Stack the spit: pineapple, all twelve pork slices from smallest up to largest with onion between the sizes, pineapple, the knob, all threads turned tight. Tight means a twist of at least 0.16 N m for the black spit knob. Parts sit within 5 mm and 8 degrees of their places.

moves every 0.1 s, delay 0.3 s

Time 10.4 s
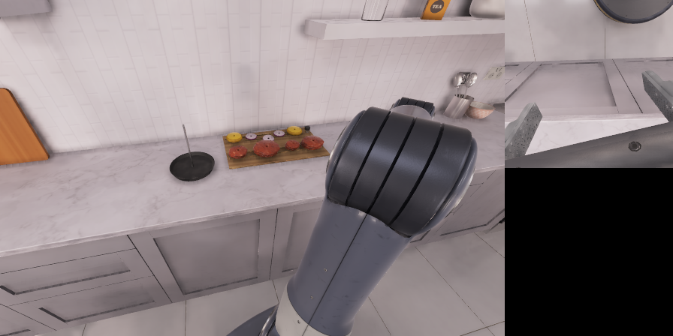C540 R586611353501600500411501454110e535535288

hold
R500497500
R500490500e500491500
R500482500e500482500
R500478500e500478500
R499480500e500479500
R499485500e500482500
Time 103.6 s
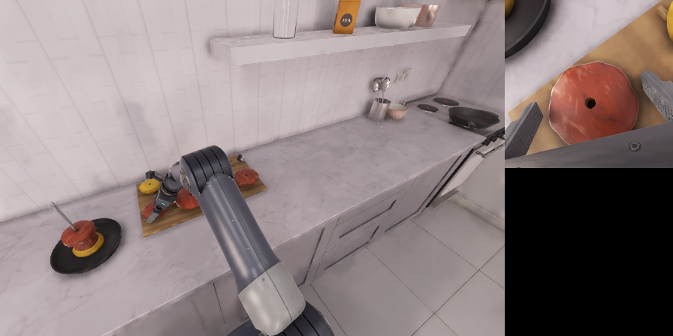C540 R401671388436576492487500599108e479578337

hold
hold
hold
hold
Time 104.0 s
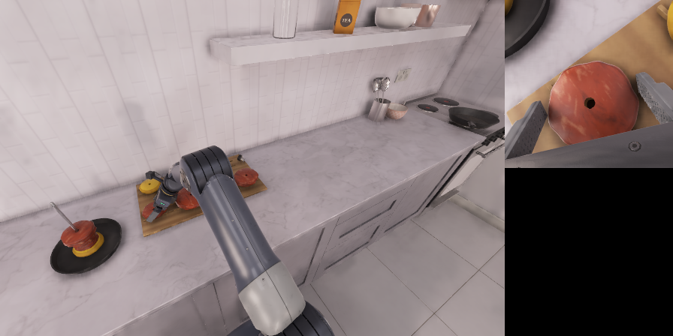C540 R401671388436576492487500599093e479578337

hold
R501499500500500500497
hold
R501499500500500500496
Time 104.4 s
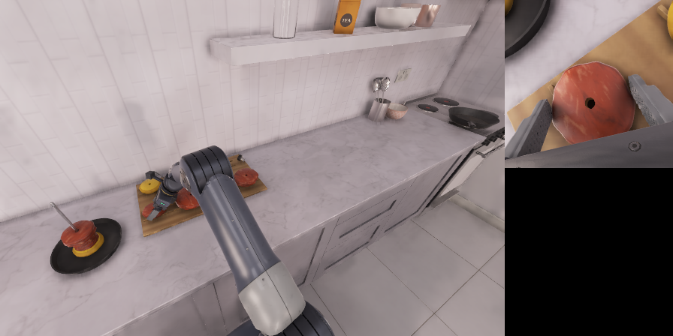C540 R401671388436576492487500599083e479578337

hold
hold
hold
hold
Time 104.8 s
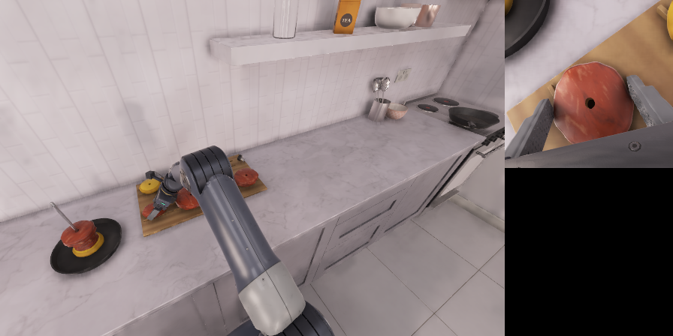C540 R401671388436576492487500599080e479578337

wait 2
R501496499
R501493499
R501486499
R501481499
R501481499
R501486500
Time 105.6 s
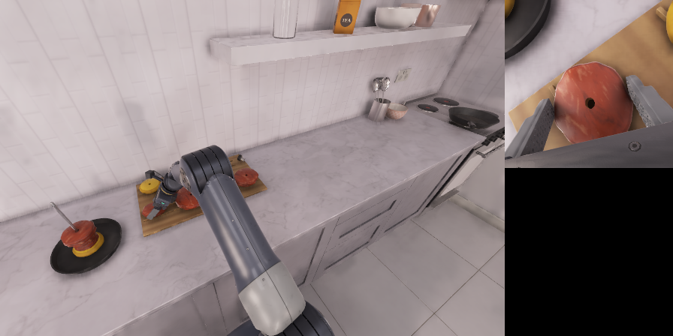C540 R401670388436577492487500599079e479577337

R501492500
hold
hold
hold
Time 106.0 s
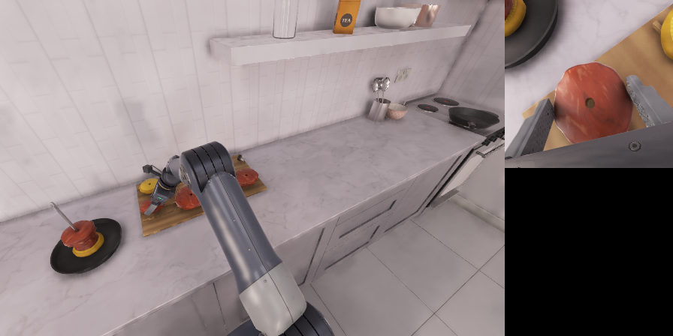C540 R401663388436577492487500599079e480574335

R500487499
R498473497
R493460493
R487452489
R482448484
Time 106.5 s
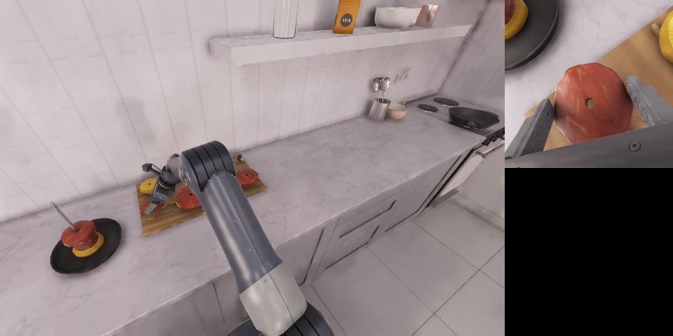C540 R401660388436577492487500599079e481572334

R477447480
R473449477
R471452475
R468457472
